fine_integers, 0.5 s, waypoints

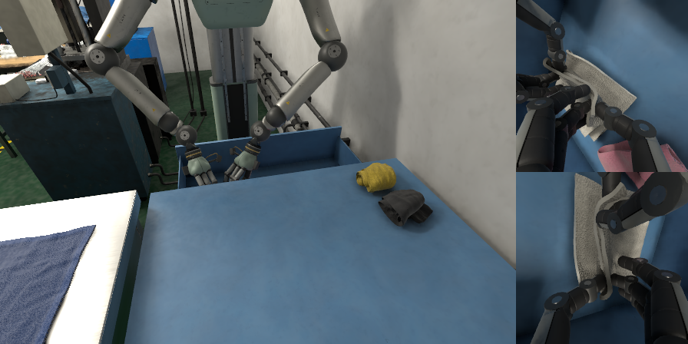R 447 -182 698, 54 21 -82, 76 29 58, 2, tips 0 -3 141, 23 30 147, 0 17 143, -23 30 147. L 428 -77 700, 32 -49 -81, -43 68 -59, 0, tips 0 -1 140, 23 -24 146, 0 -16 150, -23 -24 146. Base. Camera 1197 -132 1378, -77 14 -62, 20 98 -2
44662,-18163,69817,15320,22350,7135,247,0,-295,14059,2303,2998,14705,0,1721,14265,-2303,3009,14688,42816,-7701,70021,-7915,27192,-8774,0,0,-58,14022,2303,-2447,14616,0,-1624,15005,-2303,-2409,14627,0,0,0

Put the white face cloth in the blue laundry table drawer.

44257,-18291,69037,15326,22342,7127,19,0,670,13437,2303,3028,14691,0,434,13770,-2303,3041,14674,42110,-7645,69191,-7911,27200,-8757,0,0,-1357,13163,2303,-2436,14610,0,731,14041,-2303,-2452,14596,3,-8,4
